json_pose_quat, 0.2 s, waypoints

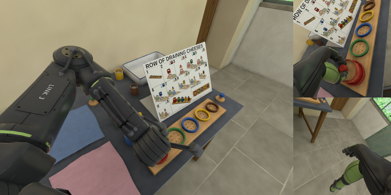R 156 -569 190, 0 0 -100, 100 0 0, 96, tips 15 -12 123, 21 106 124, 4 106 125, -13 107 122, -28 104 102. L 331 55 102, 0 0 -100, -99 -15 0, 15, tips 15 -31 124, 24 -61 125, 6 -61 124, -10 -42 56, -22 -42 51. Base. Head 18 45. Camera 97 23 575, 67 22 -71, 31 -95 0
{"right": {"position": [0.156, -0.569, 0.190], "rotation": [0.001, -0.707, -0.707, -0.001], "gripper": 0.096, "thumb": [0.015, -0.012, 0.123], "index": [0.021, 0.106, 0.124], "middle": [0.004, 0.106, 0.125], "ring": [-0.013, 0.107, 0.122], "little": [-0.028, 0.104, 0.102]}, "left": {"position": [0.331, 0.055, 0.102], "rotation": [0.000, 0.759, -0.651, -0.001], "gripper": 0.015, "thumb": [0.015, -0.031, 0.124], "index": [0.024, -0.061, 0.125], "middle": [0.006, -0.061, 0.124], "ring": [-0.010, -0.042, 0.056], "little": [-0.022, -0.042, 0.051]}, "base": [0.000, 0.000, 0.000], "head": [0.315, 0.784]}

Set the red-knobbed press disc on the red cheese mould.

{"right": {"position": [0.156, -0.569, 0.191]}, "left": {"position": [0.332, 0.055, 0.097], "gripper": 0.000, "thumb": [0.016, -0.041, 0.121], "index": [0.023, -0.056, 0.123], "middle": [0.006, -0.058, 0.123], "ring": [-0.011, -0.042, 0.056], "little": [-0.021, -0.041, 0.051]}, "head": [0.314, 0.784]}
